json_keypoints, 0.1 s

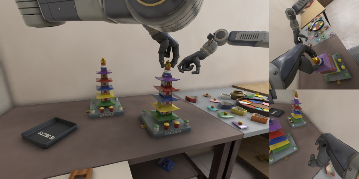R 466 -153 212, -20 28 -94, 81 58 0, 24, tips 16 20 106, 17 74 107, 6 44 74, -10 41 66, -22 39 59. L 358 37 281, 1 0 -100, -19 98 0, 29, tips 14 -25 124, 24 -69 125, 6 -69 125, -10 -40 66, -22 -39 59. Camera -125 319 334, 92 -27 -29, -28 -96 1
{"right": {"points": [489.2, -186.2, 324.5, 447.6, -165.8, 211.6, 483.5, -140.1, 211.6], "thumb": [16.2, 19.7, 106.2], "index": [16.5, 74.0, 107.2], "middle": [6.4, 43.7, 74.2], "ring": [-9.6, 40.5, 65.7], "little": [-21.6, 38.9, 59.2]}, "left": {"points": [356.8, 37.2, 401.0, 353.0, 61.4, 281.1, 362.1, 13.6, 281.0], "thumb": [14.5, -24.9, 124.3], "index": [23.9, -68.6, 125.4], "middle": [6.2, -68.7, 125.1], "ring": [-9.8, -40.1, 65.6], "little": [-21.8, -39.4, 59.0]}}

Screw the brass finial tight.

{"right": {"points": [489.2, -186.1, 324.6, 447.4, -165.8, 211.7, 483.6, -140.0, 211.7], "thumb": [15.8, 18.9, 106.6], "index": [16.4, 74.3, 107.0], "middle": [6.4, 43.7, 74.3], "ring": [-9.7, 40.1, 65.1], "little": [-21.2, 38.9, 58.7]}, "left": {"points": [357.0, 36.3, 401.2, 347.8, 53.7, 281.2, 367.3, 18.9, 281.2], "thumb": [15.4, -29.9, 124.3], "index": [23.8, -63.6, 125.4], "middle": [6.2, -63.7, 125.1], "ring": [-9.8, -40.2, 65.3], "little": [-20.7, -39.3, 59.7]}}
